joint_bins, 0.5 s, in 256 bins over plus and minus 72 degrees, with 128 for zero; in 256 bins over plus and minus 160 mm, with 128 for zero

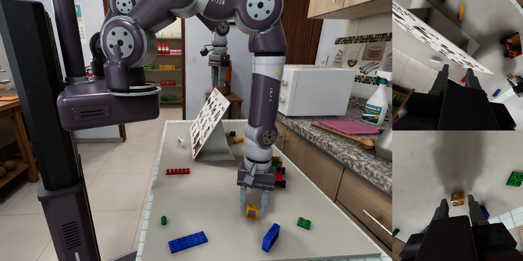R joints 36 49 42 88 -25 0 -55, 319 -378 857, 1 -1 -100, 69 -72 1, 45. L joints -16 31 15 84 0 51 15, 493 60 1140, 0 0 -100, -2 -100 0, 40. Torso joints 861. Base. Camera -66 -721 1262, 47 81 -34, 87 -49 1

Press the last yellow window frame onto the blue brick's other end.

128 129 128 127 128 128 128 57 128 128 128 128 128 128 128 108 128 128 128 128
